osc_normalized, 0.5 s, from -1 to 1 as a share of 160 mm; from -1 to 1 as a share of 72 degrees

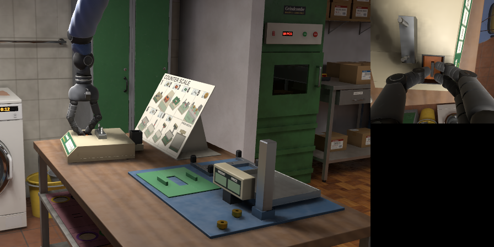R 666 231 77, -1 0 -100, -98 21 1, 8, tips 0 -15 176, 15 15 178, -15 15 178. Base. Camera 44 -1461 493, 53 82 -21, 85 -53 3

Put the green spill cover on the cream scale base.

[0.015, -0.061, 0.278, 0.000, 0.000, 0.000, -0.60, 0.000, -0.174, -0.023, 0.000, 0.167, -0.017, 0.000, 0.171, -0.022, 0.000, 0.000, 0.000]
